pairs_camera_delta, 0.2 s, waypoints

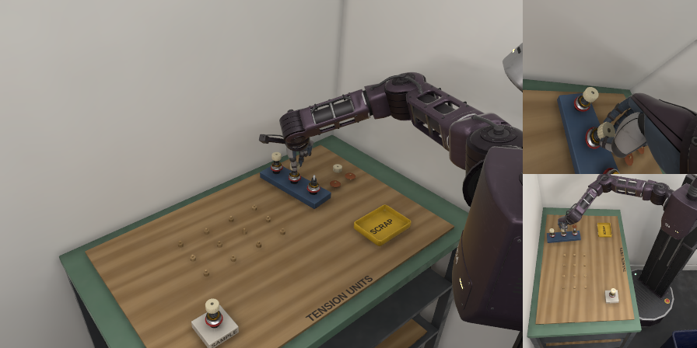R 91 -25 1320, 2 81 58, 22 -57 79, 15, tips 9 25 104, 17 54 105, -1 51 105, -8 36 47, -18 35 42. Base. Camera 837, -2 -81 -58

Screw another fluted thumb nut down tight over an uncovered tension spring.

position x=+2 y=+0 z=+0 rotation rx=+0.6 ry=+21.7 rz=+15.4 grip=-15 thumb thumb_x=+4 thumb_y=+34 thumb_z=-17 index index_x=+0 index_y=-21 index_z=-9 middle middle_x=+5 middle_y=-18 middle_z=-10 ring ring_x=+0 ring_y=+0 ring_z=+0 little little_x=+0 little_y=+0 little_z=+0 | base forward=+0 left=+0 turn_left=+0.0
